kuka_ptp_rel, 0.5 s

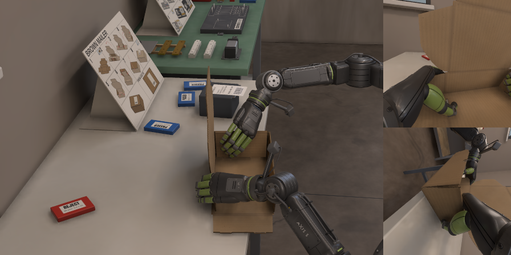R joints 83 32 -83 73 113 -47 -94, 623 -59 824, 61 20 -77, -33 94 -1, 25, tips 15 36 123, 21 78 126, 4 73 125, -12 80 121, -27 77 109. L joints 24 23 -14 112 19 -59 60, 587 162 825, 49 -56 -67, -86 -41 -30, 61, tips 16 -8 122, 21 -84 126, 4 -84 125, -13 -85 122, -28 -87 109. Torso joints 252. Base. Camera 90 1480 1724, 35 -82 -45, -93 -37 -4

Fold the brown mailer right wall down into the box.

R: PTP_REL {A1 -0.15, A2 0.26, A3 0.46, A4 -0.50, A5 0.33, A6 -0.61, A7 -0.78}
R: GRIP(7.0)
R: SET_thumb({thumb_x 0.2, thumb_y 7.6, thumb_z -3.3})
R: SET_index({index_x 0.0, index_y -5.6, index_z -1.3})
R: SET_middle({middle_x -0.2, middle_y -4.5, middle_z -0.7})
R: SET_ring({ring_x 0.0, ring_y -5.2, ring_z 0.1})
R: SET_little({little_x 0.0, little_y -2.9, little_z 0.0})
L: GRIP(67.8)
L: SET_ring({ring_x 0.0, ring_y 1.6, ring_z -1.1})
